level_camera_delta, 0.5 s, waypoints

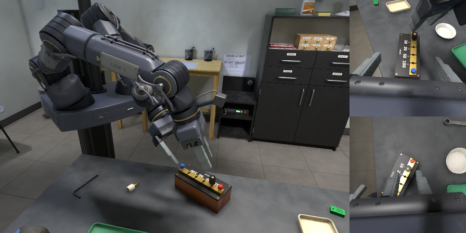R 82 347 476, 41 91 -7, -18 0 -98, 34. L 39 377 550, 60 59 -53, -66 0 -75, 110. Camera 1272, 0 43 90, 100 0 0

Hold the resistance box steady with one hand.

R504506499499499499500 L499505495498500498500
